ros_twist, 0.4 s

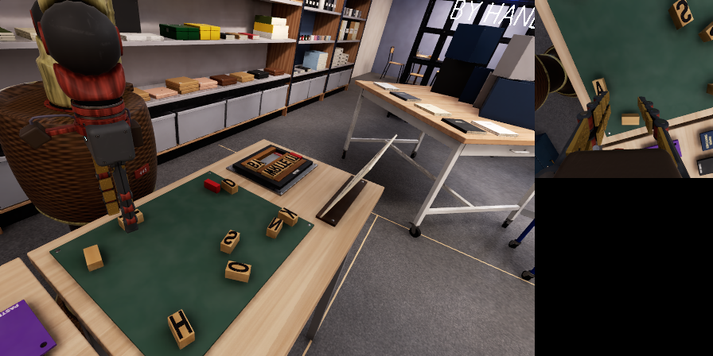R 418 -283 76, 1 1 -100, 85 -53 0, 51. Base. Camera 745 -567 411, -21 82 -53, 94 32 12

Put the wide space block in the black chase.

twist: {linear: {x: -0.035, y: -0.110, z: -0.019}, angular: {x: 0.00, y: 0.00, z: -0.08}}
gripper: {position: 0.051}
cmd_vel: {linear: {x: 0.000, y: 0.000}, angular: {z: 0.000}}
